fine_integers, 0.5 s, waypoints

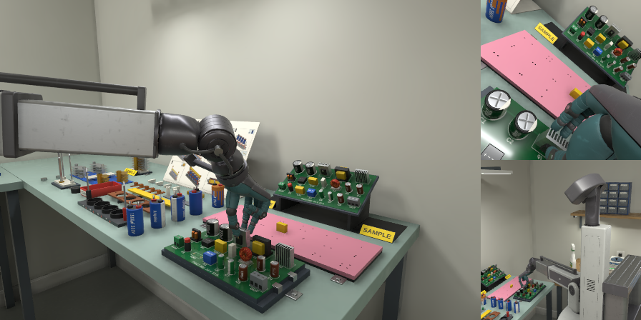R 711 -286 46, -8 1 -100, 99 13 -8, 19, tips 14 30 122, 23 64 123, 6 64 123, -8 28 65, -17 31 57. Base. Camera 302 -753 312, 64 74 -18, 76 -65 0
71112,-28619,4609,-20204,-23111,700,1872,1439,2999,12210,2336,6352,12264,599,6390,12272,-808,2847,6501,-1733,3075,5696,0,0,0

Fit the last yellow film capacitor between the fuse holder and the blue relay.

72302,-28696,7357,-20205,-23111,699,2428,1541,2785,12208,2339,6722,12260,597,6630,12274,-802,3003,7515,-1767,3275,6790,33,6,0
